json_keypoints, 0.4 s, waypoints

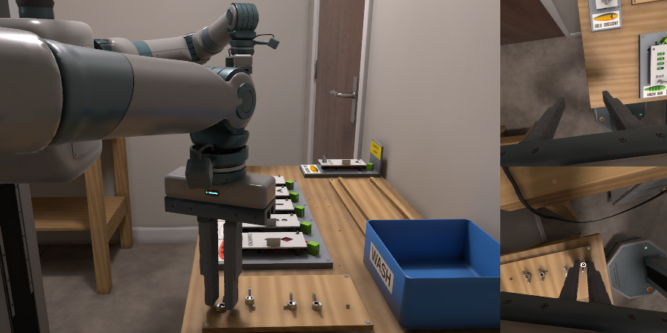R 409 -394 22, 0 0 -100, -93 36 0, 16. L 449 323 135, 0 0 -100, 2 -100 0, 80. Base. Camera 427 -909 350, 4 96 -28, 100 -4 0
{"right": {"points": [409.4, -394.8, 141.8, 426.1, -400.8, 21.8, 392.7, -388.0, 21.8]}, "left": {"points": [449.8, 323.0, 255.4, 450.1, 273.2, 135.2, 448.3, 373.5, 135.5]}, "base": [0.0, 0.0, 0.000]}

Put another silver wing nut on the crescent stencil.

{"right": {"points": [409.6, -394.6, 141.4, 420.9, -398.5, 21.4, 398.4, -390.0, 21.4]}, "left": {"points": [449.9, 323.0, 255.3, 450.3, 273.1, 135.2, 448.4, 373.4, 135.4]}, "base": [0.0, 0.1, 0.000]}
